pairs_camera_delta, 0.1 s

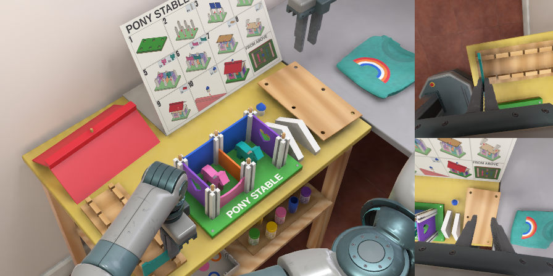R 258 -252 1485, 1 63 78, 79 -48 38, 37. L -79 246 1240, 0 62 78, -64 -60 48, 4. Base. Camera 1908, 0 -63 -78

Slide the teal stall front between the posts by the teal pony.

R: position x=+0 y=+0 z=+0 rotation rx=+0.0 ry=-0.1 rz=+0.0 grip=+1 | L: position x=+18 y=-53 z=-36 rotation rx=-0.2 ry=+0.1 rz=+0.0 grip=-4 | base forward=+0 left=+0 turn_left=+0.0
